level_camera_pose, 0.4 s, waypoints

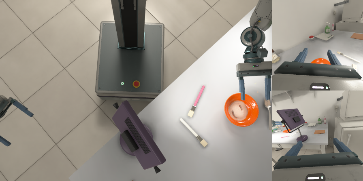R -404 836 59, 80 18 -57, -58 6 -81, 110. L 418 851 172, 4 24 -97, -97 23 1, 70. Camera 1030, 0 97 22, 100 0 0
R399709265580518443442506419110 L604713293504524403403523501070

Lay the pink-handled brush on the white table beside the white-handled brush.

R399709265580518443442505419110 L584735308469555422407501538042
